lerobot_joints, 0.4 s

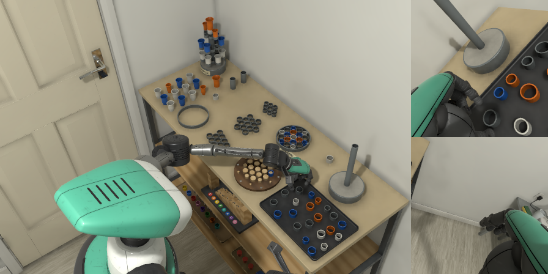R joints 77 68 -43 129 69 -95 52, 455 -229 262, 0 0 -100, 100 0 0, 96, tips 15 -12 123, 21 106 124, 4 106 125, -13 107 122, -28 104 102. L joints 57 51 -49 90 42 -64 39, 626 290 45, 2 0 -100, -100 -10 -2, 25, tips 15 -19 125, 15 -75 126, 7 -44 74, -10 -40 66, -22 -39 59. Torso joints 221. Base. Camera 154 -680 1395, 11 69 -71, 97 -23 -8
{"right_j1.pos": 76.7, "right_j2.pos": 68.0, "right_j3.pos": -42.6, "right_j4.pos": 129.3, "right_j5.pos": 69.5, "right_j6.pos": -94.7, "right_j7.pos": 51.9, "right_grip.pos": 100, "right_thumb_x.pos": 14.9, "right_thumb_y.pos": -12.0, "right_thumb_z.pos": 123.1, "right_index_x.pos": 21.1, "right_index_y.pos": 105.6, "right_index_z.pos": 124.2, "right_middle_x.pos": 3.9, "right_middle_y.pos": 106.3, "right_middle_z.pos": 125.3, "right_ring_x.pos": -12.5, "right_ring_y.pos": 106.7, "right_ring_z.pos": 121.6, "right_little_x.pos": -28.2, "right_little_y.pos": 104.3, "right_little_z.pos": 102.2, "left_j1.pos": 57.0, "left_j2.pos": 50.8, "left_j3.pos": -49.3, "left_j4.pos": 90.5, "left_j5.pos": 42.3, "left_j6.pos": -64.5, "left_j7.pos": 38.9, "left_grip.pos": 27, "left_thumb_x.pos": 14.8, "left_thumb_y.pos": -18.7, "left_thumb_z.pos": 124.7, "left_index_x.pos": 15.3, "left_index_y.pos": -74.7, "left_index_z.pos": 125.7, "left_middle_x.pos": 6.6, "left_middle_y.pos": -43.7, "left_middle_z.pos": 74.2, "left_ring_x.pos": -9.8, "left_ring_y.pos": -40.2, "left_ring_z.pos": 66.1, "left_little_x.pos": -21.6, "left_little_y.pos": -39.1, "left_little_z.pos": 59.3, "t1.pos": 221.1, "forward.pos": 0.0, "left.pos": 0.0, "turn_left.pos": 0.0}

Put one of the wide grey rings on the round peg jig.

{"right_j1.pos": 76.7, "right_j2.pos": 68.0, "right_j3.pos": -42.6, "right_j4.pos": 129.3, "right_j5.pos": 69.5, "right_j6.pos": -94.7, "right_j7.pos": 51.9, "right_grip.pos": 100, "right_thumb_x.pos": 14.9, "right_thumb_y.pos": -12.0, "right_thumb_z.pos": 123.1, "right_index_x.pos": 21.1, "right_index_y.pos": 105.6, "right_index_z.pos": 124.3, "right_middle_x.pos": 3.9, "right_middle_y.pos": 106.3, "right_middle_z.pos": 125.3, "right_ring_x.pos": -12.6, "right_ring_y.pos": 106.7, "right_ring_z.pos": 121.6, "right_little_x.pos": -28.2, "right_little_y.pos": 104.3, "right_little_z.pos": 102.2, "left_j1.pos": 56.6, "left_j2.pos": 50.6, "left_j3.pos": -49.4, "left_j4.pos": 90.5, "left_j5.pos": 41.4, "left_j6.pos": -63.8, "left_j7.pos": 39.4, "left_grip.pos": 26, "left_thumb_x.pos": 14.9, "left_thumb_y.pos": -18.8, "left_thumb_z.pos": 124.7, "left_index_x.pos": 14.6, "left_index_y.pos": -75.0, "left_index_z.pos": 125.7, "left_middle_x.pos": 6.6, "left_middle_y.pos": -43.0, "left_middle_z.pos": 73.5, "left_ring_x.pos": -9.9, "left_ring_y.pos": -40.0, "left_ring_z.pos": 65.8, "left_little_x.pos": -21.3, "left_little_y.pos": -38.5, "left_little_z.pos": 58.8, "t1.pos": 221.1, "forward.pos": 0.0, "left.pos": -0.1, "turn_left.pos": 0.0}
